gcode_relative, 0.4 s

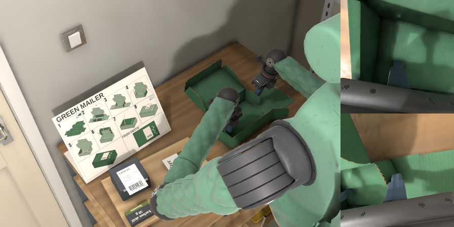R 715 -295 53, 13 26 -96, 18 -95 -24, 0. L 637 -96 15, 1 -6 -100, 15 -99 6, 0. Base. Camera -336 614 1515, 60 -28 -75, -49 -87 -7

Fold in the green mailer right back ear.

T1 G91 G1 X-5.0 Y44.1 Z-12.2 A-2.2 B-4.8 C-0.4 S0.1
T2 G91 G1 X0.0 Y0.0 Z0.0 A0.0 B0.0 C0.0 S0.4
